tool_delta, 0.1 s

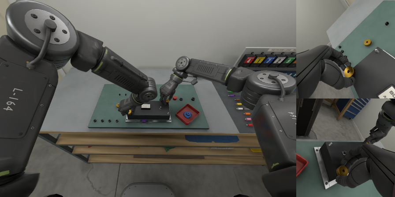R 102 471 396, 0 100 0, -80 0 -59, 24, tips 13 20 104, 20 58 105, 6 56 105, -8 33 55, -18 33 50. L -98 470 323, 0 100 0, 100 0 -5, 23, tips 12 -21 104, 20 -56 106, 5 -56 105, -8 -34 55, -18 -33 50. Base. Head 0 49. Camera 561, 0 75 66, 100 0 0

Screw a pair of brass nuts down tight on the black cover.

R500500500501500523497t500499500i500496500m500495500r500500500l500500500 L500500500500500524483t500498500i500503500m500504500r500500500l500500500 B500500500 E500500
